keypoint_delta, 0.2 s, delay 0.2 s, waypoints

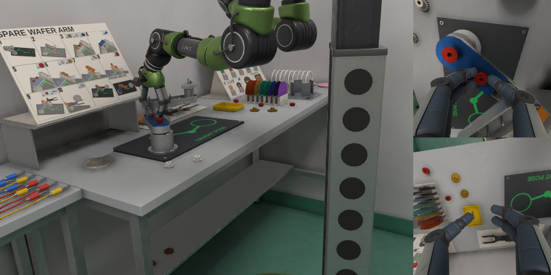R 135 174 1577, 0 100 0, -60 0 -80, 32, tips 0 -25 145, 12 24 147, -12 24 147. L -186 291 1226, -1 100 0, -82 -1 57, 17, tips 0 17 145, 12 -17 147, -12 -16 147. Base. Camera 403, -2 30 95, 100 6 0

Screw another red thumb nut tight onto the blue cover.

R500500500497500496502500503t500501500i500500500m500500500 L499500499489500487510500514t500501500i500499500m500499500 B500500500
